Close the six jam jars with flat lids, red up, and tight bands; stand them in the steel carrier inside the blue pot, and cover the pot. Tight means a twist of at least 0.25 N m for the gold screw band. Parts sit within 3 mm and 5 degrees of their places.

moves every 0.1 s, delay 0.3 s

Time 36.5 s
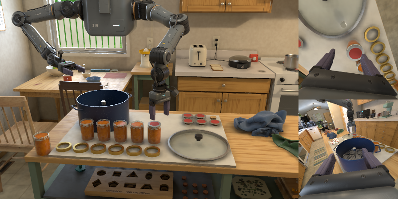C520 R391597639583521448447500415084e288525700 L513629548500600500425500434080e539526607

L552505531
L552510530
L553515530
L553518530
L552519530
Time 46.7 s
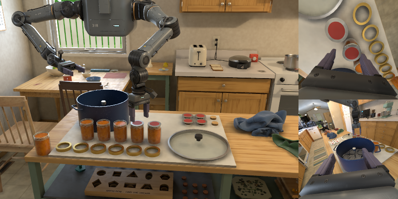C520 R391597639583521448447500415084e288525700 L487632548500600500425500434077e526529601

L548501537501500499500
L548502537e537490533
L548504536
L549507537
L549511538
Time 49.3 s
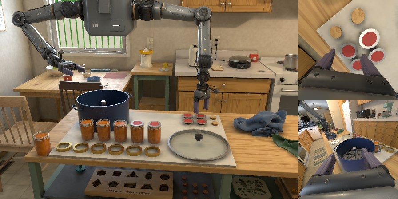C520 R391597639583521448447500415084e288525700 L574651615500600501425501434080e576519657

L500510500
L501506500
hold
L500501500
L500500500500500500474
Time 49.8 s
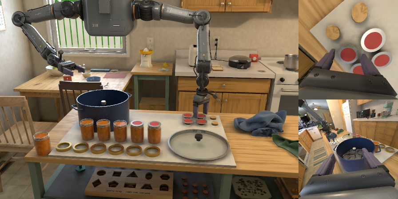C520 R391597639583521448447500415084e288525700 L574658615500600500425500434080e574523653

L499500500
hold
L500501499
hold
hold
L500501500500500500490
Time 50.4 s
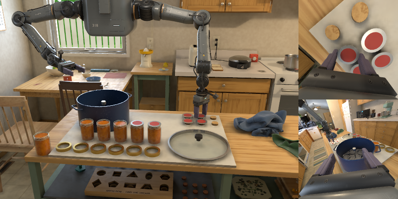C520 R391597639583521448447500415084e288525700 L574659615500600500425500434064e574523652

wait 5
L500497500
L498491499
L492479495
L483467489
L471461483
L462460478
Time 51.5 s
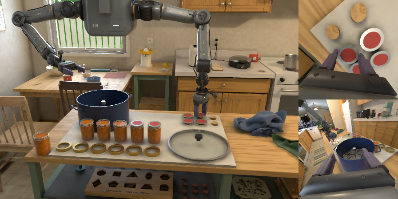C520 R391597639583521448447500415084e288525700 L573656615501600500425500434064e574522653

L456463474
L453469471
L450480470e491503470
L449490469
L449495468500500501500
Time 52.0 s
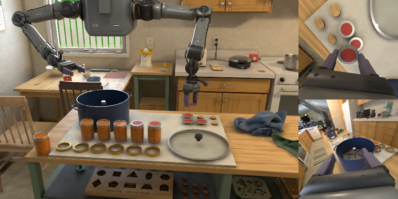C520 R391597639583521448447500415084e288525700 L554635603501600499425500434064e576517656

L448499470
L448501470
L449501470
L449500469
L449500469e462507460
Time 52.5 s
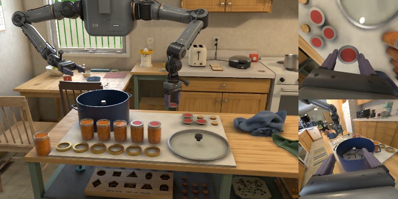C520 R391597639583521448447500415084e288525700 L526631586500600500425500434064e567521636

L449500469e459505462
L449500469
L449500470
L448499470
L449500470
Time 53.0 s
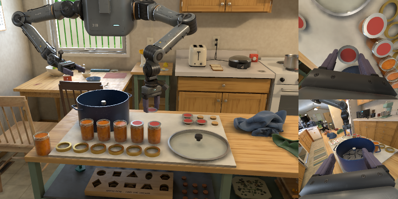C520 R391598639583521448447500415084e288525700 L495631567500600500425500434064e543527610

L451500471
L457500475
L466500479
L480505487
L491510495
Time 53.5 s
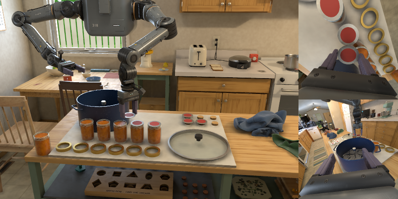C520 R391597639583521448447500415084e288525700 L470631552499600500425500434064e520530599

L498508499
L500503499
hold
hold
hold
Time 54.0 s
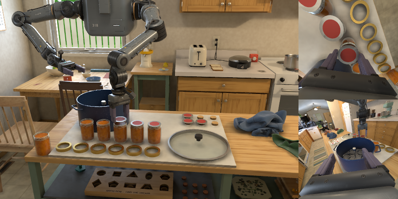C520 R391597639583521448447500415084e288525700 L462634547499600500425500434064e506532596

L499503500
L499506500
L499508501
L499508501
L500506500
L500504499
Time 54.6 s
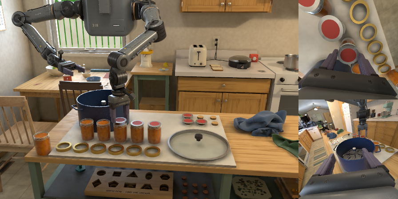C520 R391597639583521448447500415084e288525700 L462635547499600500425499434064e506533596

hold
hold
L500501501500500500511
hold
hold
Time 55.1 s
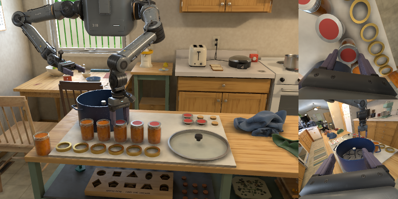C520 R391597639583521448447500415084e288525700 L462638547500600500425500434064e504534596

hold
hold
hold
L500494500
L502489501500500500505
L512485504
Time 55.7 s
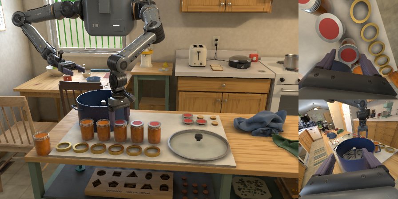C520 R391597639583521448447500415084e288525700 L462638547500600500425500434075e504535596

L523485510
L538490516e544490508
L550497521e552491514
L557501524e555493520
L558501525e553493524
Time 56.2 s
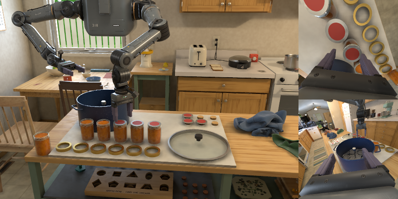C520 R391597639583521448447500415084e288525700 L467632549500600500425500434078e513531597

L557500525
L557501524
L558504525
L558507525
L558511525
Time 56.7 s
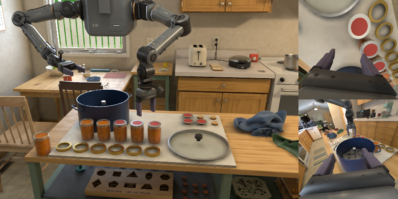C520 R391597639583521448447500415084e288525700 L500631564500600500425500434080e547526612

L557515524
L557516524
L558516524
L558516524
L557516525e514495524
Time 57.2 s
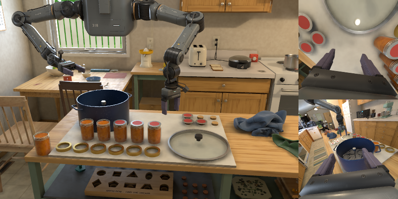C520 R391597639583521448447500415084e288525700 L532637578500600500425500434080e564524631

L554516524e510496518
L550516520
L537514515
L522510510
L510506504
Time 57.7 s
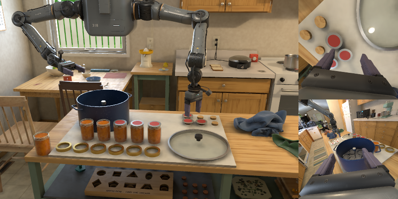C520 R391597639583521448447500415084e288525700 L561645590500600500425500434080e570523642

hold
hold
L499500500
hold
hold
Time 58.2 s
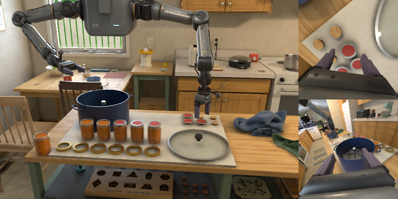C520 R391597639583521448447500415084e288525700 L572650595500600500425500434080e571524644

hold
L500504500
L500509500
L500514501
L499517501
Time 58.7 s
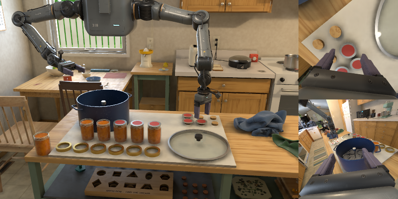C520 R391597639583521448447500415084e288525700 L572650595500600500425500434080e571524644

L500514500
L500510499
L500505500
L500503500
hold
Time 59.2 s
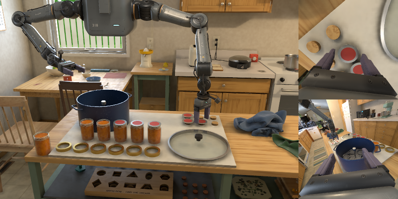C520 R391597639583521448447500415084e288525700 L572657595500600500425500434080e569528641

hold
L500500500500500500474
hold
hold
hold
hold
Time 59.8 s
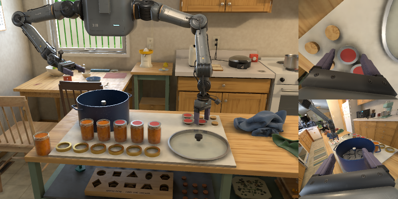C520 R391597639583521448447500415084e288525700 L572659595500600500425500434080e568529640

hold
L500500500499500500490
hold
hold
hold
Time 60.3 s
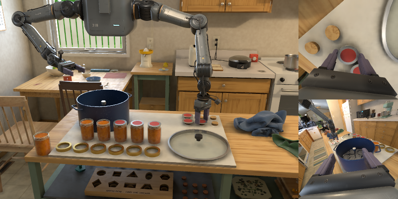C520 R391597639583521448447500415084e288525700 L572659595500600500425500434064e568529640

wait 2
L499496500
L497490499
L489477496
L478464493501500500500
L466458488
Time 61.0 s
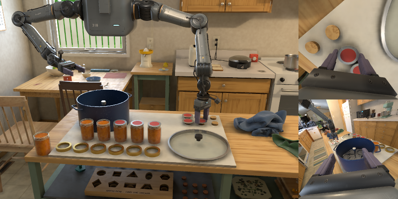C520 R391597639583521448447500415084e288525700 L572657595500600499425500434064e568528641

L455459484
L448464482
L444471480e491495479
L441483480
L441493479
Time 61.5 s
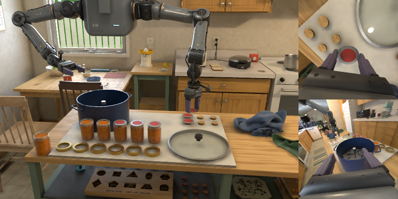C520 R391597639583521448447500415084e288525700 L554637589500600499425500434064e571521644

L440499480
L441500480
L441500480
L441500479
L441500479e458508464
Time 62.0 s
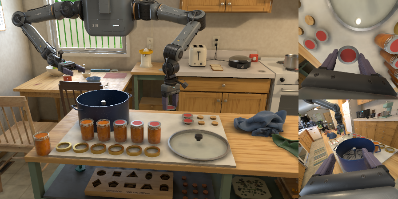C520 R391597639583521448447500415084e288525700 L522631577500600500425500434064e562522628

L441500480e455506466
L441500480e453506470
L441500480
L441500479500500500500
L441500480
